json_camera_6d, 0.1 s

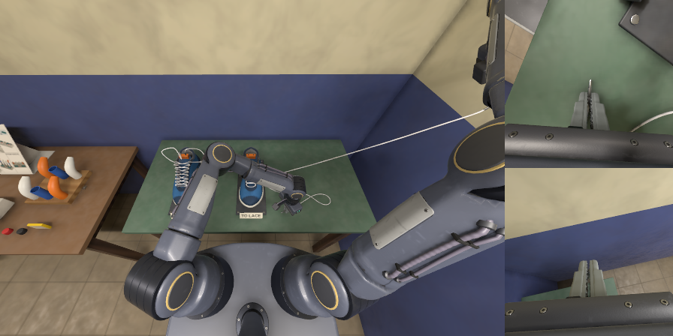R 564 -158 379, 64 52 57, -14 80 -58, 3. L 168 204 824, 0 59 81, -45 -72 52, 4. Base. Head 0 54. Camera 802, 0 -59 -81
{"right": {"position": [0.564, -0.158, 0.379], "rotation": [0.758, -0.292, -0.583, -0.139, 0.801, -0.582], "gripper": 0.003}, "left": {"position": [0.168, 0.204, 0.824], "rotation": [-0.891, 0.367, -0.268, -0.455, -0.722, 0.522], "gripper": 0.004}, "base": [0.000, 0.000, 0.000], "head": [0.000, 0.942]}

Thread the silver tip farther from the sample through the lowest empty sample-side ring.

{"right": {"position": [0.564, -0.158, 0.379], "rotation": [0.758, -0.292, -0.583, -0.139, 0.801, -0.582], "gripper": 0.000}, "left": {"position": [0.159, 0.168, 0.790], "rotation": [-0.908, 0.346, -0.236, -0.419, -0.735, 0.534], "gripper": 0.000}, "base": [0.000, 0.000, 0.000], "head": [0.000, 0.942]}
